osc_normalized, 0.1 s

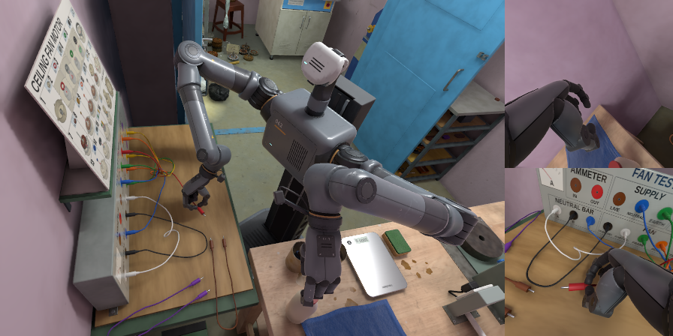R 458 -70 65, 4 38 -92, 90 -42 -13, 0, tips 16 35 108, 24 50 109, 6 44 66, -13 41 58. L 471 387 383, 3 15 -99, -61 -78 -13, 18, tips 18 -22 107, 26 -70 109, 6 -44 75, -13 -40 67. Base. Camera 754 423 951, -50 -45 -74, -78 61 16

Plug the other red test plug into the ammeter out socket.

[0.026, 0.009, 0.054, 0.041, 0.059, -0.144, 1.00, 0.000, 0.000, 0.000, 0.000, 0.000, 0.000, 0.000, 0.000, 0.000, 0.000, 0.000, 0.006, 0.000, 0.000, 0.000, 0.000, 0.000, 0.000, 0.61, 0.000, 0.000, 0.000, 0.000, 0.000, 0.000, 0.000, 0.000, 0.000, 0.000, 0.000, 0.000, 0.000, 0.000, 0.000]
